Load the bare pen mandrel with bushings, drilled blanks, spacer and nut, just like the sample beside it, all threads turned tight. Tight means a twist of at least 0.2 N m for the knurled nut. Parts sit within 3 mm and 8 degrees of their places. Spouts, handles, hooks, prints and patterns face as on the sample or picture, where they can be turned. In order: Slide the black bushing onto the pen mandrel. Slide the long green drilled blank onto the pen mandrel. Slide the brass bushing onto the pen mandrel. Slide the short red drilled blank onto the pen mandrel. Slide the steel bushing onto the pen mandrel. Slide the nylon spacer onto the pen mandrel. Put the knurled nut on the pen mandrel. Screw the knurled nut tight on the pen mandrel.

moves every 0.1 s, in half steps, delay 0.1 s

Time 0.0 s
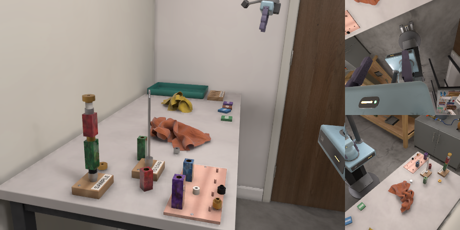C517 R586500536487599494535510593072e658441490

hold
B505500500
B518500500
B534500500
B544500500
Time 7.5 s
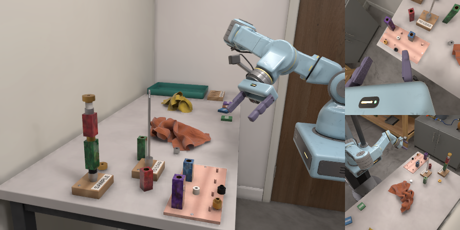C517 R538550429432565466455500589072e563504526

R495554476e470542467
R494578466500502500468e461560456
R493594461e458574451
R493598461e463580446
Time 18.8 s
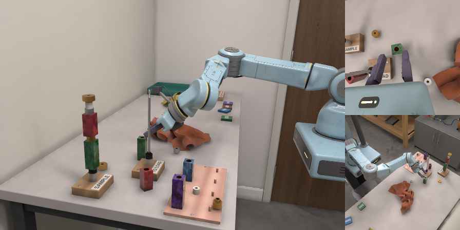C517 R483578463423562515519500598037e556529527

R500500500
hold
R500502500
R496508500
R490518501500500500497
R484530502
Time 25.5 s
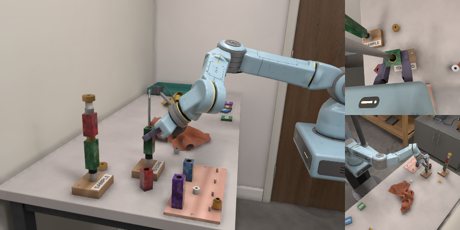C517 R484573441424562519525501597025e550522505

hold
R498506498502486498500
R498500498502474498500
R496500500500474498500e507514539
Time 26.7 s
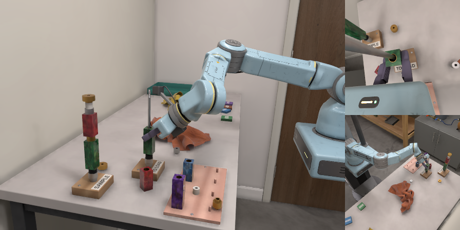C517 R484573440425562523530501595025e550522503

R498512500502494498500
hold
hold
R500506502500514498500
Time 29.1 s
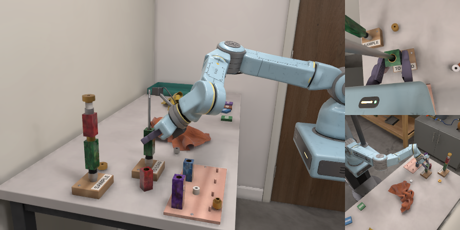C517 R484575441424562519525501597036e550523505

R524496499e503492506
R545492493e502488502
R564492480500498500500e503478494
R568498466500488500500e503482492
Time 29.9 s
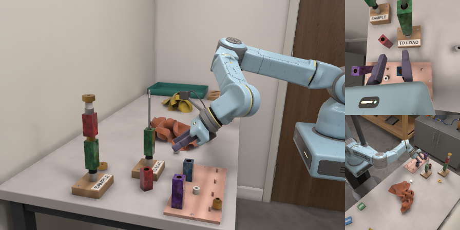C517 R505575429422563505507500600036e551520504

R551518436500466498497e494522485
R551520436500466498500e493530489
R549520438500466498500e492532487
R551518438500466500500
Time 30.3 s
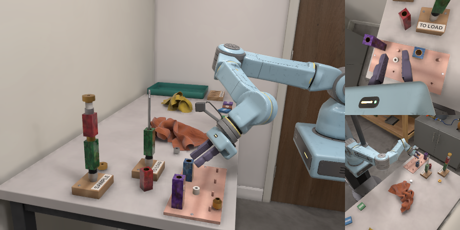C517 R516579415424564485481500598033e549525501

R551520438500466500500
R548522442500472498500e493526479
R543522451500480498500e495526472
R530520464500488500500e497518472
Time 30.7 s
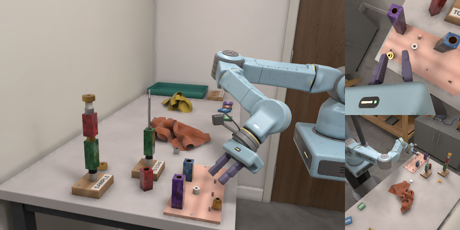C517 R526584402430564469460501592033e548531496

R520516478e497512478
R509508491e499506488
Re500502496
R500500500
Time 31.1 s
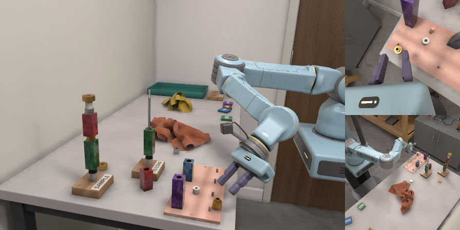C517 R530586398431564467457500590033e547533492

hold
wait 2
R494510497500500500497
R487522491
R480532486
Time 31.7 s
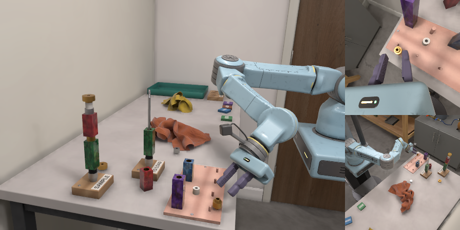C517 R529588398431564467457500590031e547534491

R480534484
R484528488e499528490
R491518491e499526494
R496510496e500514498
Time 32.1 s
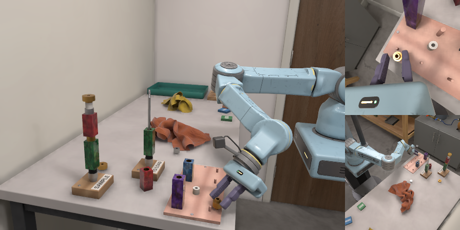C517 R525594395431564467457500590030e547540489

R500504498
hold
R500500500500500500470
hold
hold
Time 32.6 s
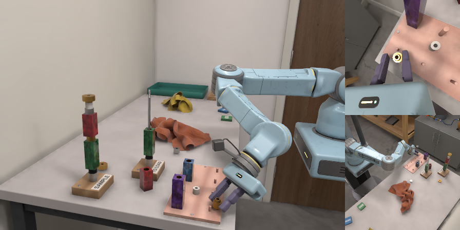C517 R525595394431564467457500590030e547541489

hold
hold
hold
hold
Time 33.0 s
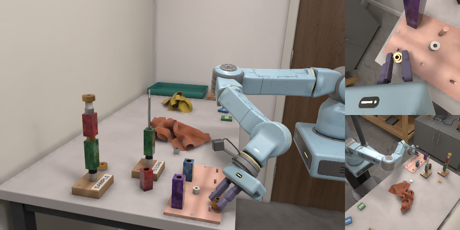C517 R525595394431564467457500590019e547541489

hold
R500488500
R500474500
R498454504500506500500
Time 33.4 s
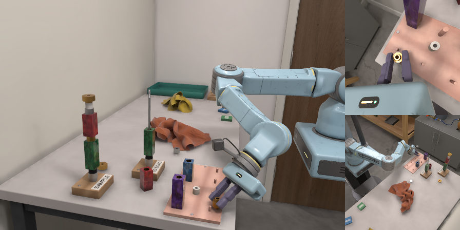C517 R525594394431564467457500590019e547541489

R493440511500512498500
R481432524500514500500e505446511
R467434542500518500500e507450527
R458432555500520500500e509448541
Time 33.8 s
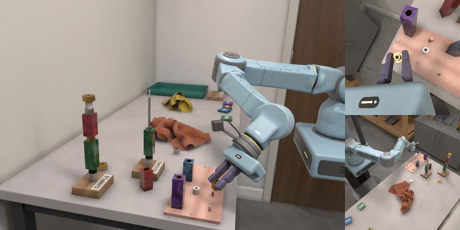C517 R523582397429564471463501593019e548530490

R456430558500520500500e513444539
R455428560500520500500e515444541
R454430558500520500500e516448536
R454428558500520500500e520444530
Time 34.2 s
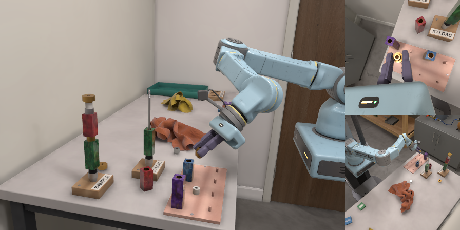C517 R514568409426564482477501597019e550519498

R455430560500520500500e522446530
R457428559500520500500e521452528
R456430558500520500500e521456524
R454428558500522500500e520458520
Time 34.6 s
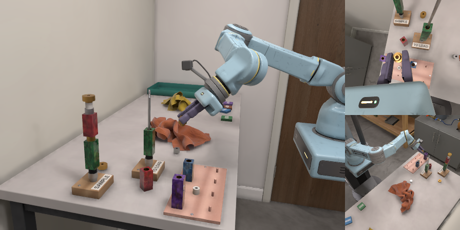C517 R504552422424564493492501600019e554508505

R456432558500520500500e520462518
R456442554500516500500e516472516
R457454545500512502500e510486513
R464472532e503498510
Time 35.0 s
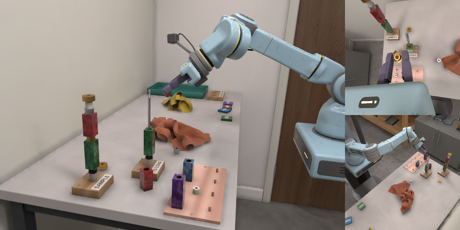C517 R495537434424565504506502600019e559500509

R476488519500502500500e501502506
R489496507e498504502
hold
hold
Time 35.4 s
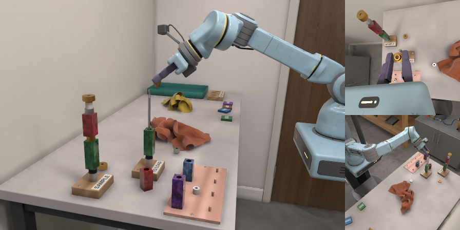C517 R489534439424565506509501600019e559500511

R500500500
R498500500
R492500501
R484502502
R480504502
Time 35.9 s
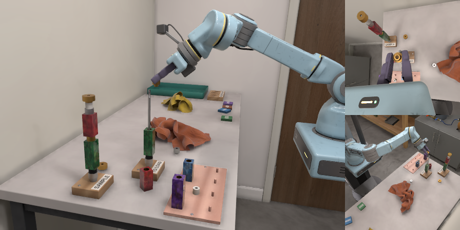C517 R488534439424565506509501600019e559500511

R480506502
R486508500
R494510501
R500512500
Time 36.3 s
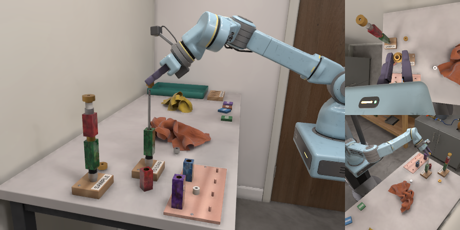C517 R484535440424565506509502600019e558502510

R500514502e496512502
R500518502496500500500e495518509
R500522504492500501500e496520517
R500522504e497516512
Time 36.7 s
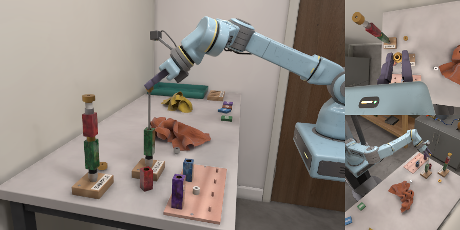C517 R484538440424565505509503600019e557505511

R500522502e496512504
R500514500504500500500e497504494
R502508498508500499500e497500488
R502504498
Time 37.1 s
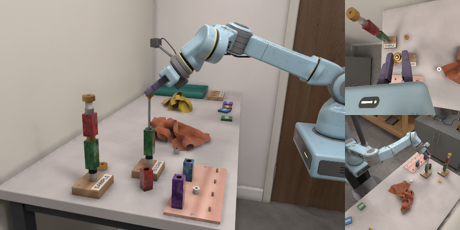C517 R484542440424564504509504600019e556507512

R500502500502500500500
R500500500
hold
R500500500
R500510500
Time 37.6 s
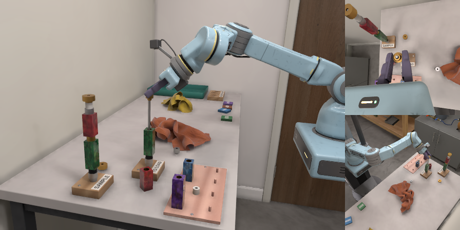C517 R484543440424565506509501600019e556507511

R500524500
R500546500
R500564500e488538501
R500570500e486546502
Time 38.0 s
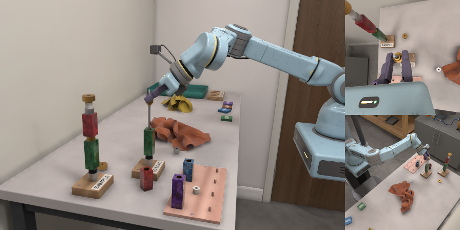C517 R484548440424564506509501600019e555510511

R500564500e488540499
R502548500e492530499
R502534500e494522497
R500520500
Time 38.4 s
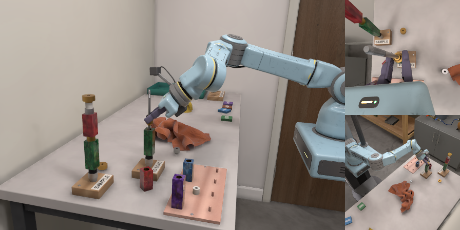C517 R484562440424564506509501600019e553518511

R500512500
R500508500
R502508500
hold
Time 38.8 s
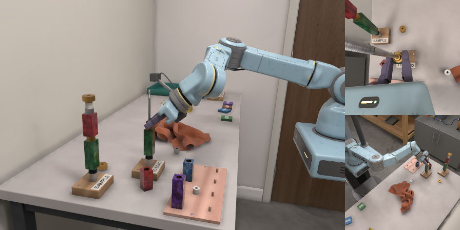C517 R484565440424564506509501600019e552520511

hold
R500502500
R500500502502500500511
hold
hold
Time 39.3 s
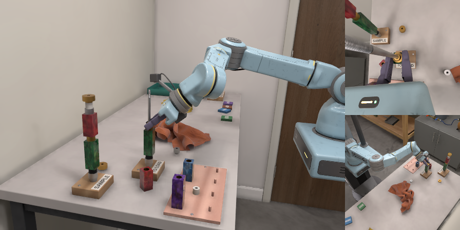C517 R484565440423564507509501600024e552520511

hold
R502498500
R512496503
R527490503
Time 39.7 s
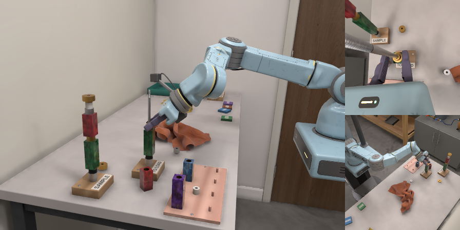C517 R485565440424564507509501600030e552520511

R542480499e509476511
R552474494e511468509
R539480489500494498500e507480505
R516488484500486498503
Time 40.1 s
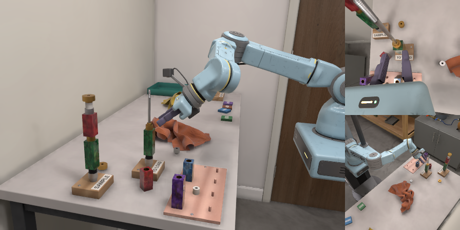C517 R494561439423564506508501600030e554515513

R502496482500476498500
R495496478500468498500
R489498475500464498500e499534524
R485502472500462498500e496544521
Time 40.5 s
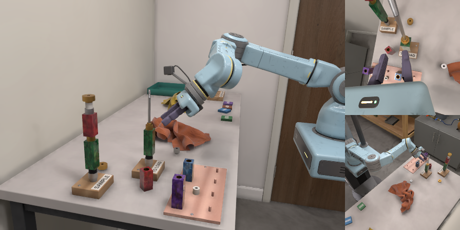C517 R494559435425565491489501599033e555516516

R485502474500462498500e498538518
R485502474500462500503e497536512
R487508475500464498500e497534508
R487516477502466498500e497536506
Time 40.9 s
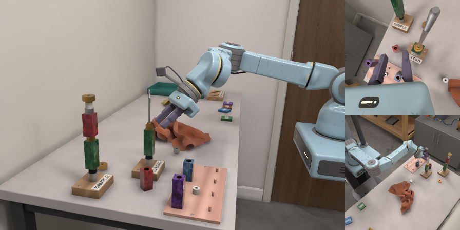C517 R491560429431566471462501592036e554524520

R485534478500476500500
R483560476500488500500
R483580478500496500500e490560483
R488582483e490568483
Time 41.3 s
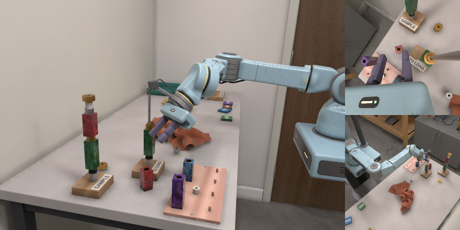C517 R487569424436567461449501586036e553533519

R493566491
R495540493
R498520498
hold
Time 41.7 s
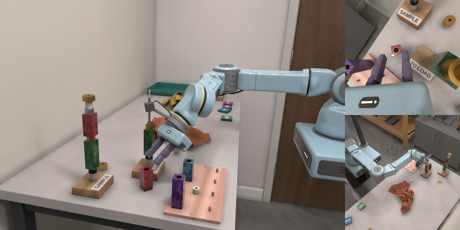C517 R486582422436567461449501586036e551544516

hold
hold
R498508496
R493516493500500500497
R487530489
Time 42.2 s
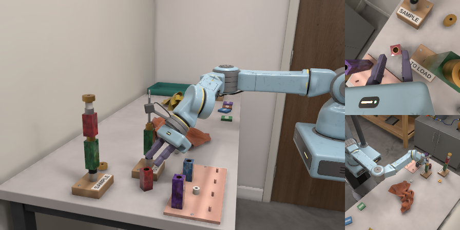C517 R486583422436566461449501586036e551545516

R484536488e496528480
R486536488e498532484
R489528489
R491520493
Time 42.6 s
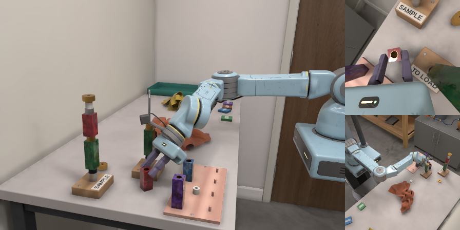C517 R483590419436567461449501586033e550550512

R495516493
hold
hold
R500500500500500500467
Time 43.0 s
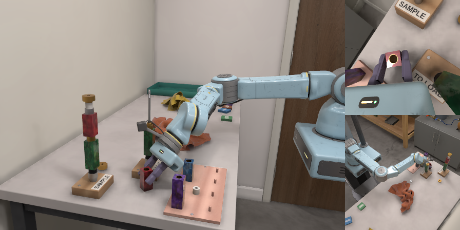C517 R481593418436567461449501586033e550552510

R500500500
hold
hold
hold
